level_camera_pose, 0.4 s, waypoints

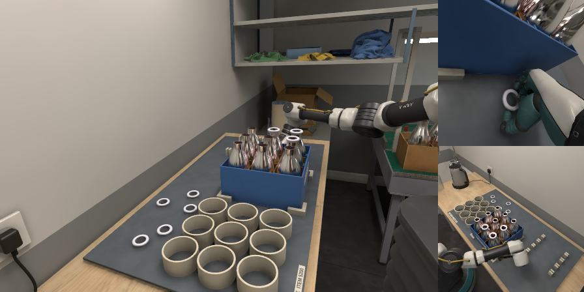R 234 497 1024, 0 100 1, -87 0 -49, 31, tips 16 15 108, 16 79 109, 6 43 74, -10 40 66, -21 39 60. Base. Camera 1409, -2 36 93, 100 5 0
R558624506500600501413500451031t500500500i500500500m500500500r500500500l500500500 B500500500

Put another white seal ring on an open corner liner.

R558625506500600500413500451028t500503500i500498499m500500497r500500497l500500498
